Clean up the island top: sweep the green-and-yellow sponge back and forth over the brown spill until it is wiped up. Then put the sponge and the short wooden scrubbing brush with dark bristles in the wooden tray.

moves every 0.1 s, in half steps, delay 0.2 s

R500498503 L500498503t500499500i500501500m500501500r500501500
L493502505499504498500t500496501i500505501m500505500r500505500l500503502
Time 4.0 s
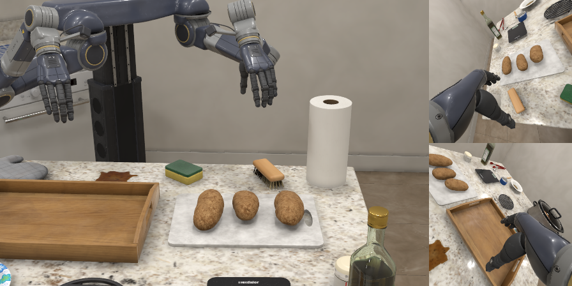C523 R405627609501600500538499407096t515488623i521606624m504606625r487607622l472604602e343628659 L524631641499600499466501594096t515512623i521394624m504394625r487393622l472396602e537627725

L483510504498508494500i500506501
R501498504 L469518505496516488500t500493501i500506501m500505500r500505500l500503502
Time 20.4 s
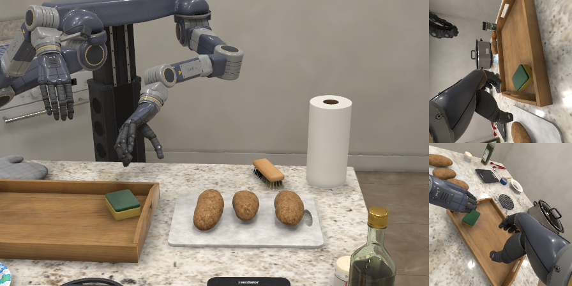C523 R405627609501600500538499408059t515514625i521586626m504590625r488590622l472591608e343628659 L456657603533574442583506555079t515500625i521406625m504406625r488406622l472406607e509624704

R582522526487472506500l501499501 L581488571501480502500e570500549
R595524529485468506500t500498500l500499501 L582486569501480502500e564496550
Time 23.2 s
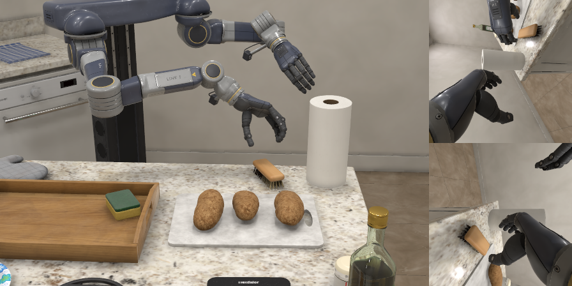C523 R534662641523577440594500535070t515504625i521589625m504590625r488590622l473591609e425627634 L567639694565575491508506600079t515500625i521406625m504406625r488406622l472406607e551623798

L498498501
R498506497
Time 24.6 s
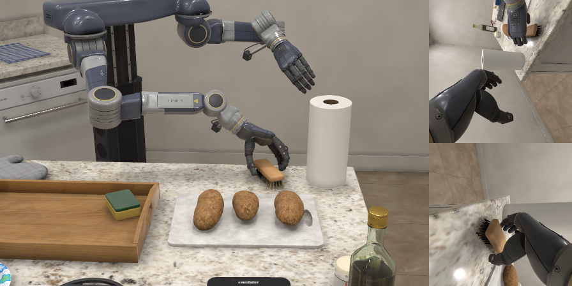C523 R536681634523577440593500536070t515504625i521589625m504590625r488590622l473591609e424635636 L567639694565575491508506600079t515500625i521406625m504406625r488406622l472406607e551622798

hold
R496496501
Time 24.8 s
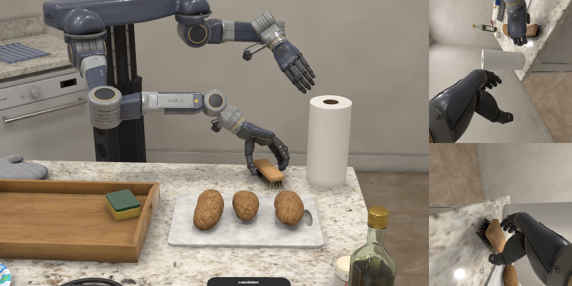C523 R536681634523577440593500536070t515504625i521589625m504590625r488590622l473591609e424635636 L567639694565575491508506600079t515500625i521406625m504406625r488406622l472406607e551622798

hold
hold
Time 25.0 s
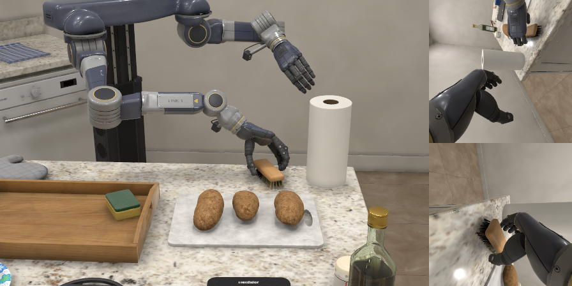C523 R536681634523577440593500536070t515504625i521589625m504590625r488590622l473591609e424635636 L567639694565575491508506600079t515500625i521406625m504406625r488406622l472406607e551622798

hold
Rt500508500i500491500m500492500r500492500l500492501
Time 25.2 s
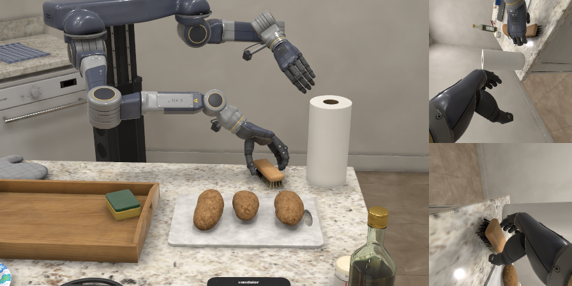C523 R535681634523577440593500536070t515504625i521589625m504590625r488590622l473591609e424635636 L567639694565575491508506600079t515500625i521406625m504406625r488406622l472406607e551622798

Rt500511500i500487500m500488500r500488500l500488501
Rt500511500i500487500m500488500r500488500
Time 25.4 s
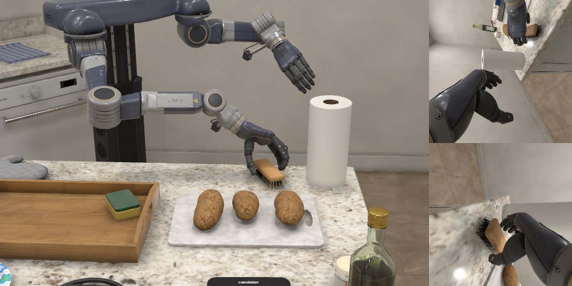C523 R535681634523577440593500536070t515504625i521589625m504589625r488590622l473591609e424635636 L567639694565575491508506600079t515500625i521406625m504406625r488406622l472406607e551622798

Rt500510500i500488500m500488500r500488500
Rt500510500i500495500m500493500r500493500l499495499
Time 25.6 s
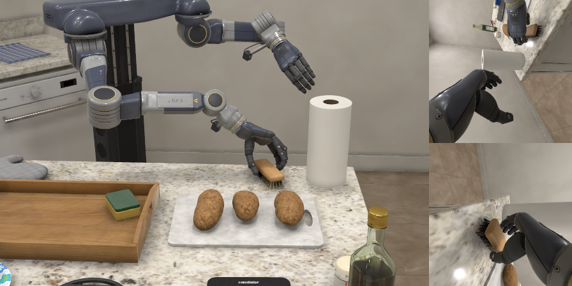C523 R536681634523577440593500536053t515512625i521579625m504581625r488581622l473581611e424635636 L567639694565575491508506600079t515500625i521406625m504406625r488406622l472406607e551622798

Rt500505500i500499500m500495500r500495500l499493499
Rt501504499i500497499m500499499r500496500
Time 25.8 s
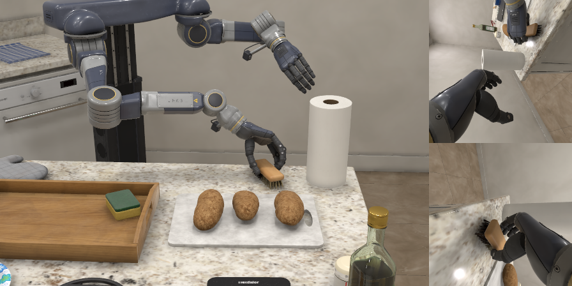C523 R536681634523577440593500536044t515516625i521574625m504575626r488575622l473579610e424635636 L567639694565575491508506600079t515500625i521406625m504406625r488406622l472406607e551622798

Rt501515497i500491498m500496498l500496500
Rt502525494i499485497m500493498
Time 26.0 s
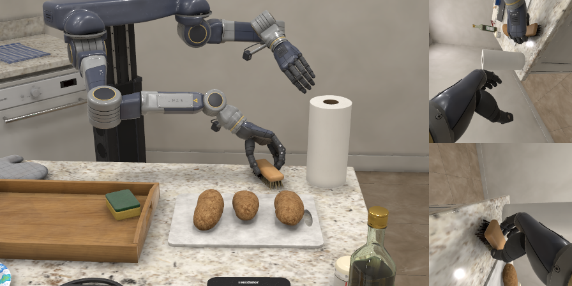C523 R535681634523577440593500536043t515516625i521575626m504574626r488572622l472573609e424635636 L567639694565575491508506600079t515500625i521406625m504406625r488406622l472406607e551622798

Rt502528493i499485497m500492498r500499500
R497492502t502528493i499483497m500490498r500497500l500498500
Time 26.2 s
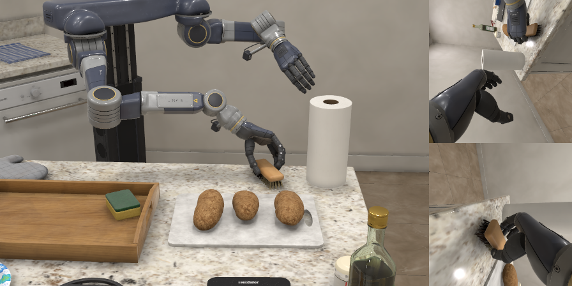C523 R535681634523577440593500536042t515517624i521574625m504574625r488570622l472571609e424635636 L567639694565575491508505600079t515500625i521406625m504406625r488406622l472406607e551622798

R497478502i500482496m500489497l500498500
R496456501i500481496l500498500
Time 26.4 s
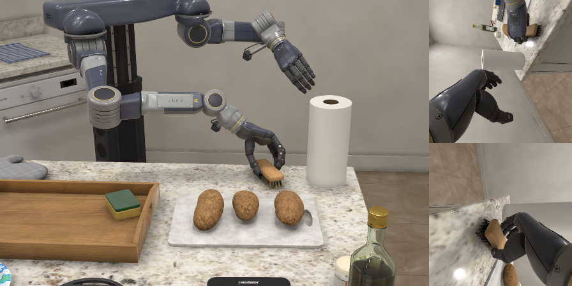C523 R535681634523577440593500536041t515519624i521574625m504575625r488569622l472571609e424635636 L567639694565575491508505600079t515500625i521406625m504406625r488406622l472406607e551622798

R493436497
R487430492500506500500
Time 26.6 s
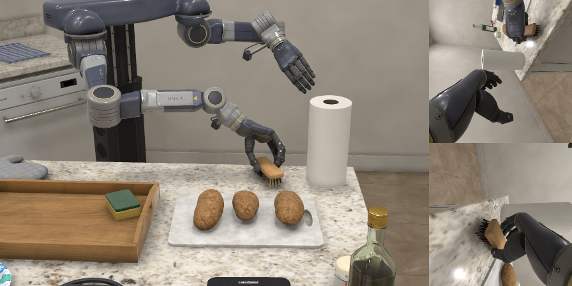C523 R535678634523577440593500536040t515518624i521574626m504574625r488567622l472569609e424634636 L567639694565575491508505600079t515500625i521406625m504406625r488406622l472406607e551622798

R480432489500516500500e500466493
R478444489500520500500e498470494
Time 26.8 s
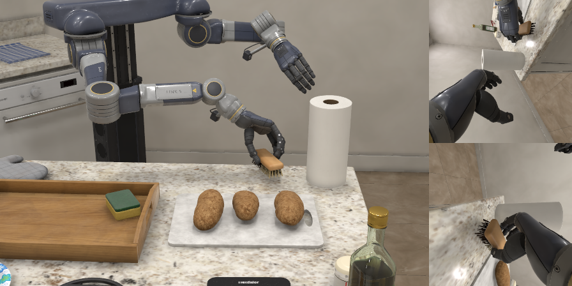C523 R535671633523577440594500535040t515518624i521573626m504574625r488567622l472569609e424631635 L567639694565575491508506600079t515500625i521406625m504406625r488406622l472406607e551622798

R479460490500516500500e499476496
R485478493500510500500
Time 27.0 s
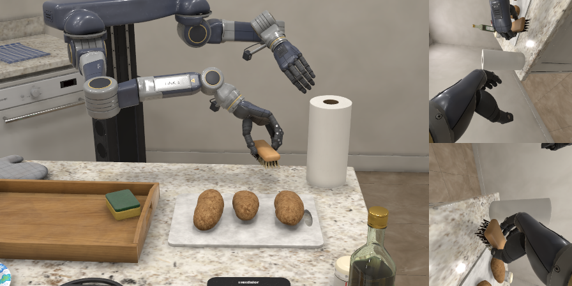C523 R533664632519577439596500529040t515518624i521573626m504574625r488567622l472569609e424627634 L567639694565575491508505600079t515500625i521406625m504406625r488406622l472406607e551622798

R493490497
hold
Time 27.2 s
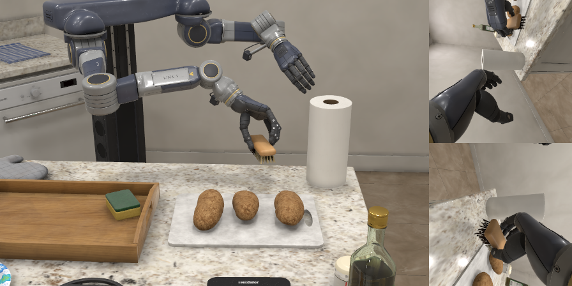C523 R530660631515577438597500524040t515518624i521573626m504574625r488567622l472569609e423625633 L567639694565575491508506600079t515500625i521406625m504406625r488406622l472406607e551622798

hold
hold
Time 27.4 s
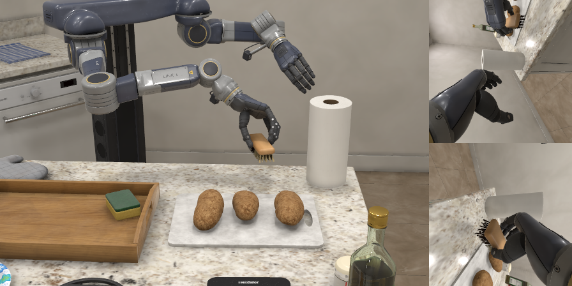C523 R530660630515577438597500523040t515518624i521573626m504574625r488567622l472569609e423624633 L567639694565575491508505600079t515500625i521406625m504406625r488406622l472406607e551622798

R483498493500502500500
R465498481500506500500
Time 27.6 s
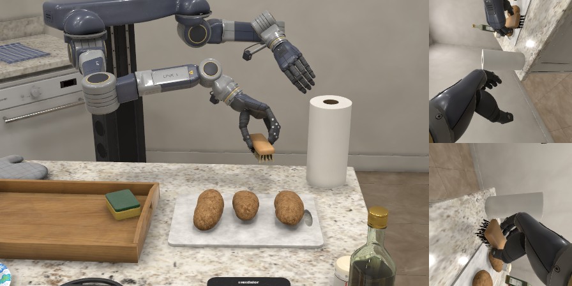C523 R530660630515577438597500523040t515518624i521573626m504574625r488567622l472569609e423624633 L567639694565575491508505600079t515500625i521406625m504406625r488406622l472406607e551622798

R443498467500508500500
R426498457500510500500e435504487
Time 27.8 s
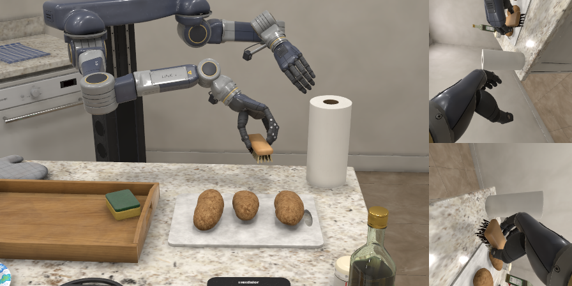C523 R528660629514577438598500522040t515518624i521573626m504574625r488567622l472569609e422624633 L567639694565575491508506600079t515500625i521406625m504406625r488406622l472406607e551622798

R414498450500512500500e423500488
R410498448500512500500e419502493
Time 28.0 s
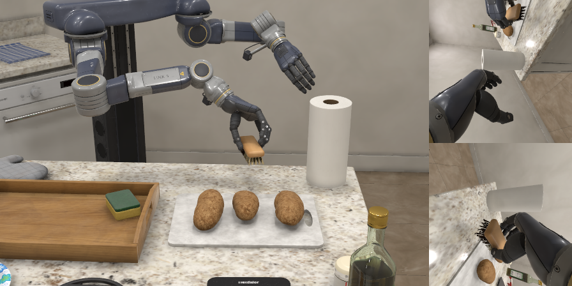C523 R521660625512577437598500519040t515518624i521573626m504574625r488567622l472569609e417625632 L567639694565575491508506600079t515500625i521406625m504406625r488406622l472406607e551622798

R410498448500512500500e418504498
R411498450500514500500e422504503
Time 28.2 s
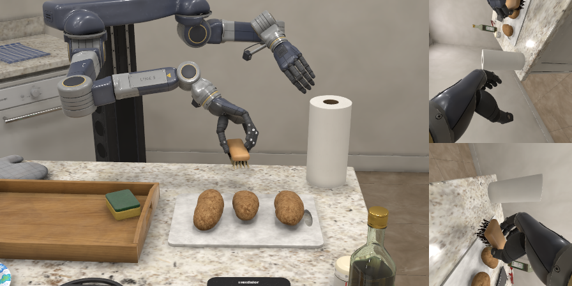C523 R512660620509577437599500514040t515518624i521573626m504574625r488567622l472569609e408625630 L567639694565575491508506600079t515500625i521406625m504406625r488406622l472406607e551622798

R410498448500514500500e422502508
R412498447500514500500
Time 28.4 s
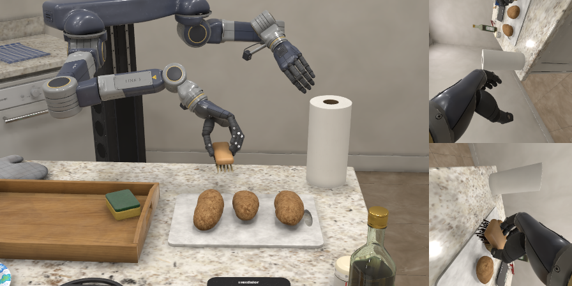C523 R502660614506577436600500509040t515518624i521573626m504574625r488567622l472569609e399626630 L567639694565575491508505600079t515500625i521406625m504406625r488406622l472406607e551622798

R412498447498512501500
R410498448501512502500
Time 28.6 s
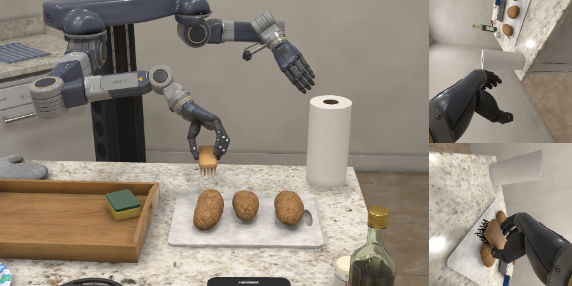C523 R492659608503577436600499504040t515518624i521573626m504574625r488567622l472569609e389626631 L567639694565575491508506600079t515500625i521406625m504406625r488406622l472406607e551622798

R410498448501514502500e433496522
R413498448500514500500e437492525
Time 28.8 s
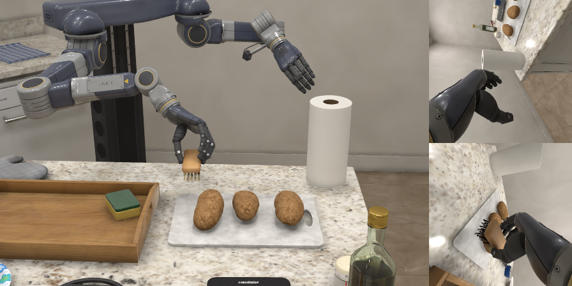C523 R482659602500577436600500500040t515518624i521573626m504574625r488567622l472569609e381627633 L567639694565575491508505600079t515500625i521406625m504406625r488406622l472406607e551622798

R413498448500512500500
R410498448500512500500
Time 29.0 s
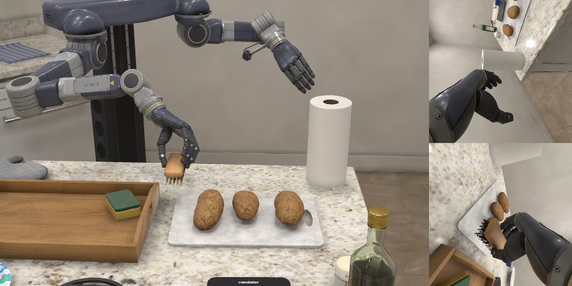C523 R472659596496577436600500494040t515518624i521573626m504574625r488567622l472569609e373627636 L567639694566575491508505600079t515500625i521406625m504406625r488406622l472406607e551622798

R410498448498514501500
R412498447498514501500e455496529
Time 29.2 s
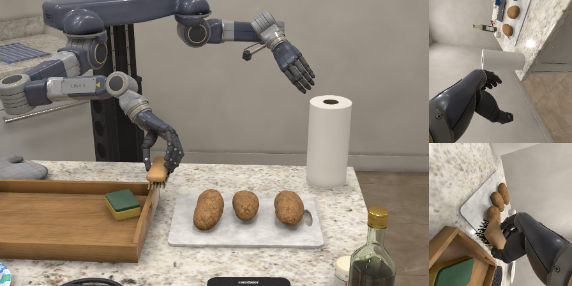C523 R463659590494577437599500490040t515518624i521573626m504574625r488567622l472569609e366626639 L567639694565575491508505600079t515500625i521406625m504406625r488406622l472406607e551622798

R412496447500514500500e459492529
R413496448500512500500e463494528
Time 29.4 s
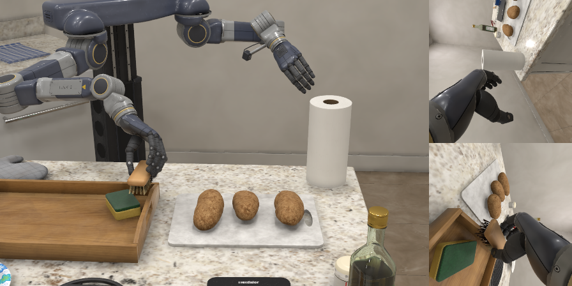C523 R453659585490577437599500485040t515518624i521573626m504574625r488567622l472569609e360627643 L567639694566575491508505600079t515500625i521406625m504406625r488406622l472406607e551622798

R411498450500512500500e468498527
R410498448500514500500e473498524
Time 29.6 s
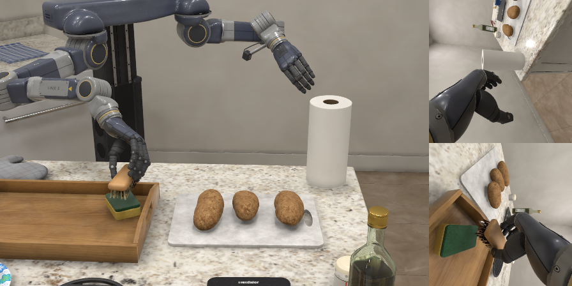C523 R443659578487577437598500480040t515518624i521573626m504574625r488567622l472569609e355626646 L567639694566575491508505600079t515500625i521406625m504406625r488406622l472406607e551622798

R414506450500514500500t501528492m501490497e478500520
R422518454498514501500e484510519
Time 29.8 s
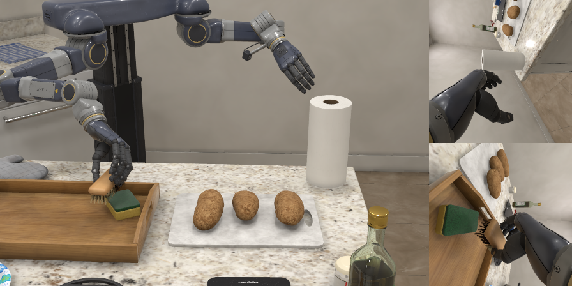C523 R433659573484577438597500475040t515518624i521573626m504574625r488567622l472569609e351626650 L567639694566575491508505600079t515500625i521406625m504406625r488406622l472406607e551622798

R444542468e494520512
R469562483
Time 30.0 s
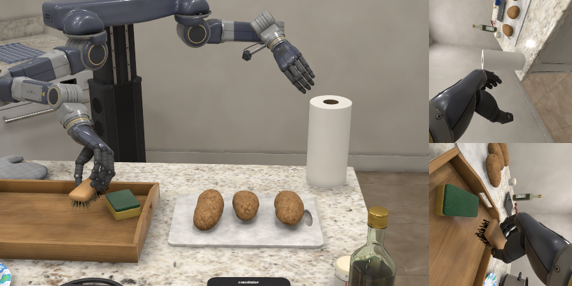C523 R423661567481577439595500470040t515518624i521573626m504574625r488567622l472569609e348626652 L567639694566575491508505600079t515500625i521406625m504406625r488406622l472406607e551622798

R485566493
R497556500
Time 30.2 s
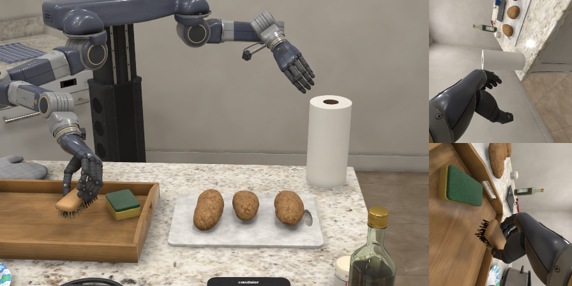C523 R418666564479577439595500468040t514518624i521573626m504574625r488567622l472569609e347628654 L567639694566575491508505600079t515500625i521406625m504406625r488406622l472406607e551622798

R500542503
R501528504
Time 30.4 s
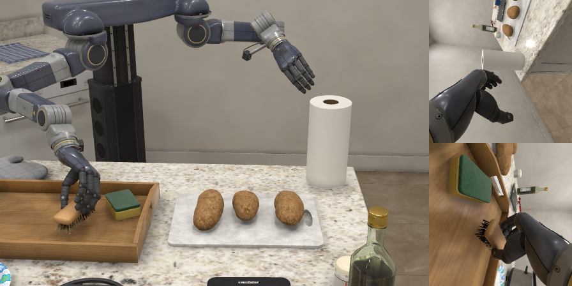C523 R417674563479577439595500468040t514518624i521573626m504574625r488567622l472569609e347632655 L567639694566575491508505600079t515500625i521406625m504406625r488406622l472406607e551622798

R501514504
R500502503
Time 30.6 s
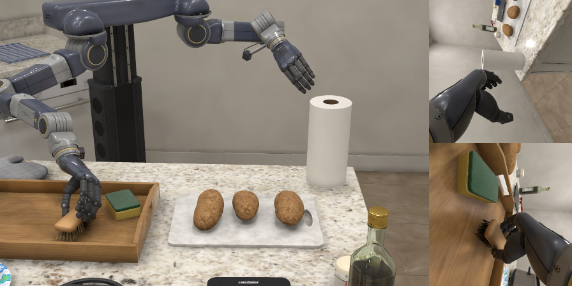C523 R417678563479577439595500468040t514518624i521573626m504574625r488567622l472569609e348635656 L567639694566575491508505600079t515500625i521406625m504406625r488406622l472406607e551622798

hold
hold
